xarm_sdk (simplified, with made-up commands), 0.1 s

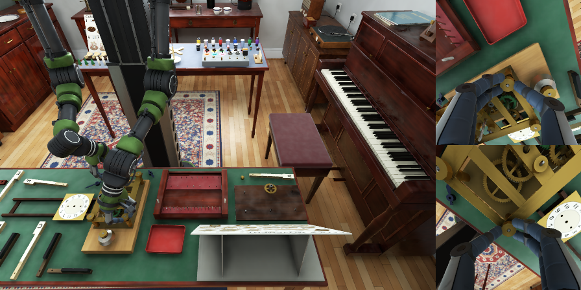R 390 -54 905, 1 0 -100, 76 -65 1, 15, tips 0 -18 144, 12 14 146, -12 14 146. L 583 68 906, -1 0 -100, 81 -58 -1, 14, tips 0 17 145, 12 -14 146, -12 -15 146. Base. Camera 980 401 1655, -71 0 -71, 1 100 -1
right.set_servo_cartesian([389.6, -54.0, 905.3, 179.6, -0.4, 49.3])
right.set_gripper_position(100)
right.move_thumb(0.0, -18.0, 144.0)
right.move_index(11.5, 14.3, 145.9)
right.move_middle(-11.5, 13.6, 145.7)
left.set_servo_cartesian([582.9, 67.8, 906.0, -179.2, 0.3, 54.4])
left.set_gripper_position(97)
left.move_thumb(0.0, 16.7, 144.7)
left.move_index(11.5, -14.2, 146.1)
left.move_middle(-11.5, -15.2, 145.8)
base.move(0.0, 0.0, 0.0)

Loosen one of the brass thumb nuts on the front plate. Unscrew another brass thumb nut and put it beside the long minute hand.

right.set_servo_cartesian([388.5, -53.3, 905.7, 180.1, -0.5, 55.3])
right.set_gripper_position(2)
right.move_thumb(0.0, -12.0, 142.0)
right.move_index(11.5, 8.3, 143.9)
right.move_middle(-11.5, 8.6, 143.7)
left.set_servo_cartesian([583.3, 68.4, 906.6, -179.8, 0.0, 60.4])
left.set_gripper_position(4)
left.move_thumb(0.0, 8.7, 141.7)
left.move_index(11.5, -9.2, 144.1)
left.move_middle(-11.5, -9.2, 143.8)
base.move(-0.1, 0.1, 0.0)
